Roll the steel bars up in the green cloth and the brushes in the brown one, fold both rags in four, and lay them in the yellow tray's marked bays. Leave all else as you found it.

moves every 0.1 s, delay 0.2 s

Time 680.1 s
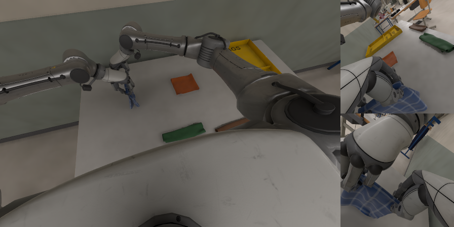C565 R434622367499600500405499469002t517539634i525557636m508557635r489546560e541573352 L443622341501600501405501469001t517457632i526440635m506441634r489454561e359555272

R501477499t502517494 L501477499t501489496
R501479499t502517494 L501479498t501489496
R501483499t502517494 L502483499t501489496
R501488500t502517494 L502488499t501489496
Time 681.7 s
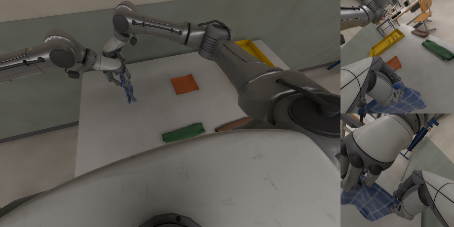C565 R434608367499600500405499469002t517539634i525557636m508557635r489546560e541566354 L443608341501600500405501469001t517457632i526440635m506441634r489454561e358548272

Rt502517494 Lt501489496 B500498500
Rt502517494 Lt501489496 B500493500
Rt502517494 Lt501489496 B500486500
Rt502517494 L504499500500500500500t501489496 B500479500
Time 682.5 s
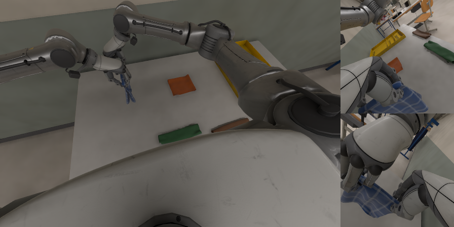C564 R434608368499600500405499469002t517539634i525557636m508557635r489546560e544566354 L443608341502600500405502469001t517457632i526440635m506441634r489454561e361548273

Rt502517494 Lt501489496 B500449499
Rt502517494 Lt501489496 B500444499
Rt502517494 Lt501489496 B500440499
Rt502517494 Lt501489496 B500436499
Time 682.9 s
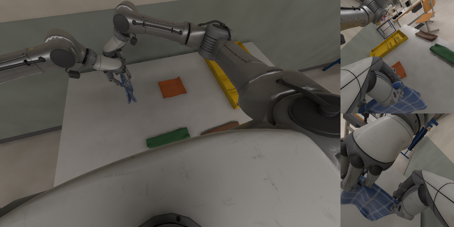C565 R434608368499600500405499469002t517539634i525557636m508557635r489546560e545566355 L443608341502600500405502469001t517457632i526440635m506441634r489454561e362548273

Rt502517494 Lt501489496 B500432498
Rt502517494 Lt501489496 B501429498
Rt502517494 Lt501489496 B501427499
Rt502517494 L502499499t501489496 B501426499
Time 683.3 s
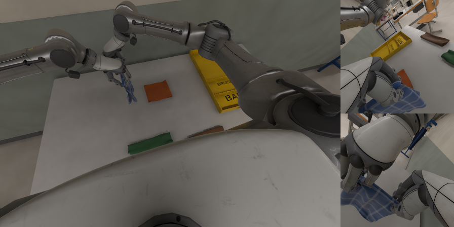C564 R434608368499600500405499469002t517539634i525557636m508557635r489546560e546566355 L443608341502600500405502469001t517457632i526440635m506441634r489454561e362548273

Rt502517494 Lt501489496 B500425498
Rt502517494 Lt501489496 B500424498
Rt502517494 Lt501489496 B500424499
Rt502517494 Lt501489496 B501425499
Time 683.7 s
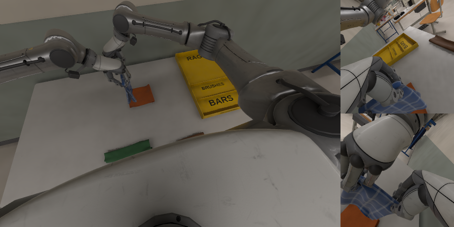C565 R434608367499600500405499469002t517539634i525557636m508557635r489546560e545566355 L443608341502600500405502469001t517457632i526440635m506441634r489454561e362548273

Rt502517494 Lt501489496 B501427499
Rt502517494 Lt501489496 B500429498
Rt502517494 Lt501489496 B500432499
Rt502517494 Lt501489496 B501436499
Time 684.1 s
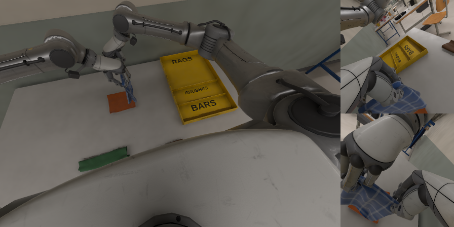C565 R434608367499600500405499469002t517539634i525557636m508557635r489546560e545566354 L443608341502600500405502469001t517457632i526440635m506441634r489454561e361548273

Rt502517494 Lt501489496 B501439499
Rt502517494 Lt501489496 B500443499
Rt502517494 Lt501489496 B500448499
Rt502517494 Lt501489496 B500454499
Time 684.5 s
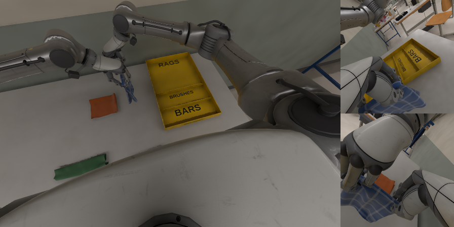C565 R434608367499600500405499469002t517539634i525557636m508557635r489546560e544566354 L443608341501600500405502469001t517457632i526440635m506441634r489454561e360548272

Rt502517494 Lt501489496 B500460499
R499499499500500500500t502517494 Lt501489496 B500465499
Rt502517494 Lt501489496 B500472499
Rt502517494 Lt501489496 B500478500
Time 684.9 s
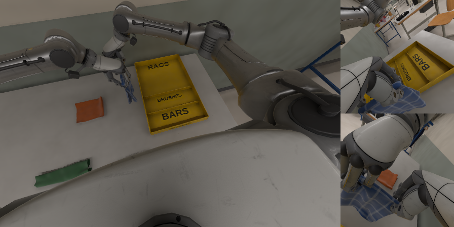C565 R434608367498600500405498469002t517539634i525557636m508557635r489546560e542566354 L443608341501600500405501469001t517457632i526440635m506441634r489454561e359548272

Rt502517494 Lt501489496 B500485500
R499499498t502517494 Lt501489496 B500492500
Rt502517494 Lt501489496
Rt502517494 Lt501489496
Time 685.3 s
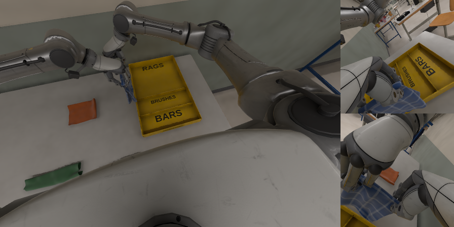C565 R434608367498600499405498469002t517539634i525557636m508557635r489546560e541566353 L442608341501600500405501469001t517457632i526440635m506441634r489454561e357548271

Rt502517494 Lt501489496
Rt502517494 Lt501489496
Rt502517494 Lt501489496
Rt502517494 L502499499t501489496
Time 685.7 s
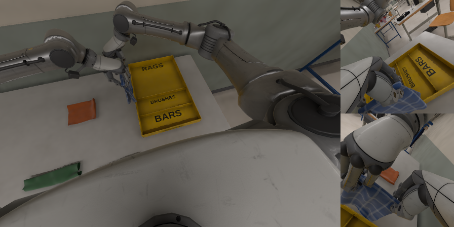C564 R434608367499600500405499469002t517539634i525557636m508557635r489546560e542566354 L443608341502600500405502469001t517457632i526440635m506441634r489454561e358548272

Rt502517494 Lt501489496
Rt502517494 Lt501489496
Rt502517494 Lt501489496
Rt502517494 Lt501489496
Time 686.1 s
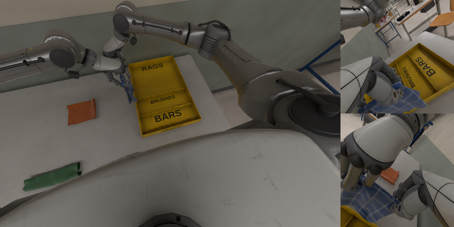C565 R434608367498600499405498469002t517539634i525557636m508557635r489546560e541566354 L443608341502600500405502469001t517457632i526440635m506441634r489454561e358548272

Rt502517494 Lt501489496
Rt502517494 Lt501489496
Rt502517494 Lt501489496
Rt502517494 Lt501489496
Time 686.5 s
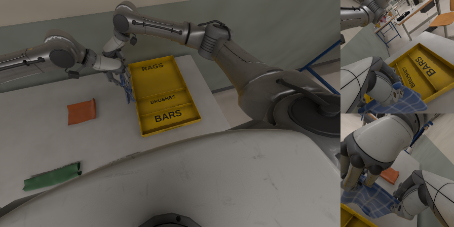C565 R434608367499600499405498469002t517539634i525557636m508557635r489546560e541566354 L443608341502600500405502469001t517457632i526440635m506441634r489454561e358548272

Rt502517494 Lt501489496
Rt502517494 Lt501489496
Rt502517494 Lt501489496
Rt502517494 Lt501489496
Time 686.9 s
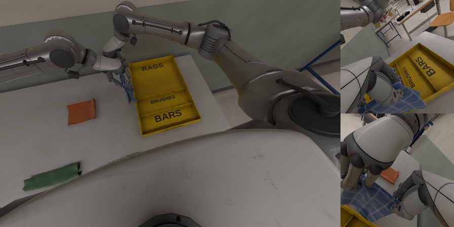C565 R434608367499600499405498469002t517539634i525557636m508557635r489546560e541566354 L443608341502600500405502469001t517457632i526440635m506441634r489454561e358548272

Rt502517494 Lt501489496
Rt502517494 Lt501489496
Rt502517494 Lt501489496
Rt502517494 Lt501489496
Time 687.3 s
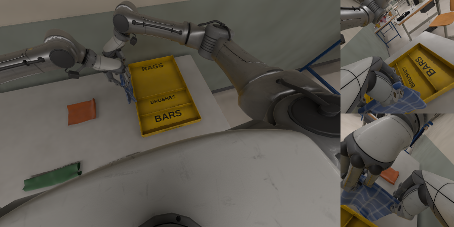C565 R434608367499600499405498469002t517539634i525557636m508557635r489546560e541566354 L443608341502600500405502469001t517457632i526440635m506441634r489454561e358548272

Rt502517494 Lt501489496
Rt502517494 Lt501489496
Rt502517494 Lt501489496
Rt502517494 Lt501489496
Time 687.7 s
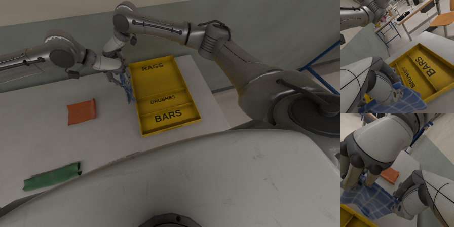C565 R434608367499600499405498469002t517539634i525557636m508557635r489546560e541566354 L443608341502600500405502469001t517457632i526440635m506441634r489454561e358548272

Rt502517494 Lt501489496
Rt502517494 Lt501489496
Rt502517494 Lt501489496
Rt502517494 Lt501489496
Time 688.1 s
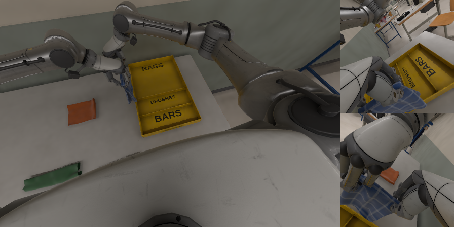C565 R434608367499600499405498469002t517539634i525557636m508557635r489546560e541566354 L443608341502600500405502469001t517457632i526440635m506441634r489454561e358548272

Rt502517494 Lt501489496
Rt502517494 Lt501489496
Rt502517494 Lt501489496
Rt502517494 Lt501489496
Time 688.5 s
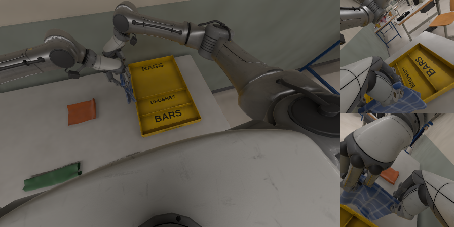C565 R434608367499600499405498469002t517539634i525557636m508557635r489546560e541566354 L443608341502600500405502469001t517457632i526440635m506441634r489454561e358548272

Rt502517494 Lt501489496
R504499502t502517494 L504499502t501489496
R508499505t502517494 L508499505t501489496
R514500511t502517494 L514500511t501489496
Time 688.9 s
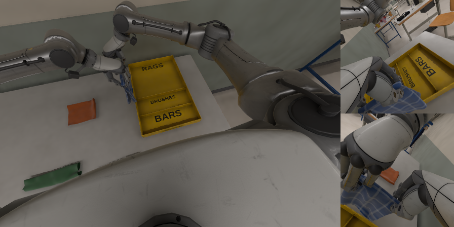C564 R434608368499600500405498469002t517539634i525557636m508557635r489546560e542566354 L443608341502600500405502469001t517457632i526440635m506441634r489454561e358548272

R519500517t502517494 L519500516t501489496
R522500521500501500500t502517494 L522500520500501500500t501489496
R524500522t502517494 L523500521t501489496
R524500522t502517494 L524500521t501489496
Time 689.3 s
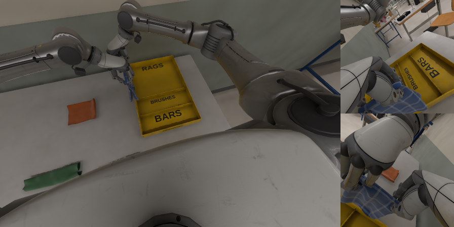C564 R440608373498600500405498469002t517539634i525557636m508557635r489546560e546566354 L448608346502600500405502469001t517457632i526440635m506441634r489454561e363550280

R524500522t502517494 L524500521t501489496
R524500522500501500500t502517494 L524500522t501489496
R524500523t502517494 L524500522501501500500t501489496
R525500522t502517494 L525500521t501489496e525500524
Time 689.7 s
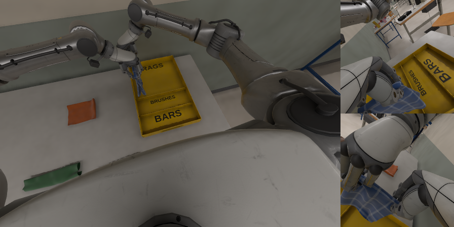C565 R449609383498600499405498470002t517539634i525557636m508557635r489546560e552566354 L458609356502600500405502470001t517457632i526440635m506441634r489454561e372552290

R525500521t502517494 L525500520t501489496e526501523
R526501519t502517494 L526500518t501489496e526504521
R527502516t502517494 L527501515t501489496e526504520
R528502513t502517494m498491496 L529501512501500500500t501489496
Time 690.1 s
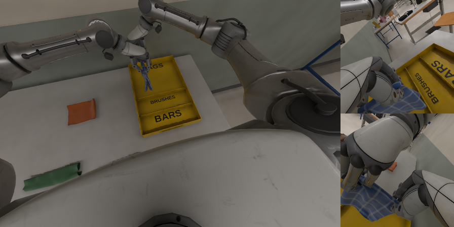C565 R460610392498600499404498471002t517539634i525557636m508557635r489546560e557566354 L468610365502600499404501471001t517457632i525440635m506441634r489454561e382553299

R530502511t502517494 L531502510t501489496
R531502509t502517494e517498498 L532502509t501489496
R532503508t502517494 L532502508t501489496
R531502508t502517494 L532502507t501489496
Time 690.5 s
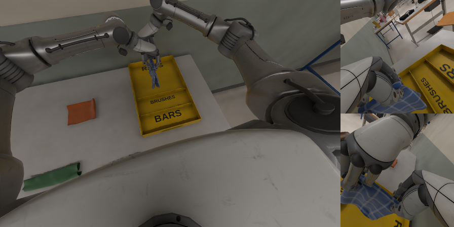C565 R472611398498600499404498471002t517539634i525557636m507557636r489546560e564565353 L480611371502600500404501471001t517457632i525440635m506441634r489454561e392554306

R531502508t502517494 L532503507t501489496
R531502508t502517494 L532503507t501489496
R531503508500501500500t502517494 L532502507t501489496
R530503508t502517494 L531502508t501489496
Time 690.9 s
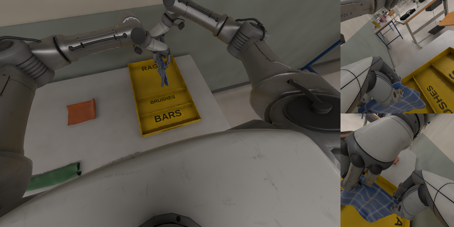C565 R485612402498600499404498471002t517539634i525557636m507557636r489546560e573566352 L493612375502600500404501471001t517457632i525440635m506441634r489454561e404555312

R531503508t502517494 L531503507t501489496e533502511
R530504508t502517494 L530504507t501489496e533500510
R529506508t502517494 L530506507501500500500t501489496
R527510507t502517494 L528509506t501489496
